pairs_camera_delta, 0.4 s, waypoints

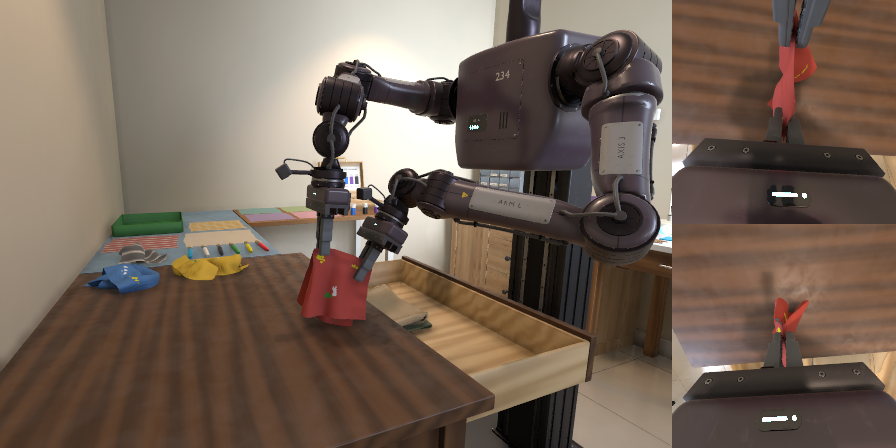R -25 48 735, -7 99 15, -38 -16 91, 5. L 46 104 773, -51 86 -7, -39 -15 91, 5. Base. Camera 451, 0 -99 -17

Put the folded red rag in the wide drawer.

R: position x=-5 y=-5 z=+2 rotation rx=-2.2 ry=+5.0 rz=+0.9 grip=+1 | L: position x=+0 y=-8 z=-4 rotation rx=-0.8 ry=+5.3 rz=-1.5 grip=+2 | base forward=+0 left=+0 turn_left=+0.0
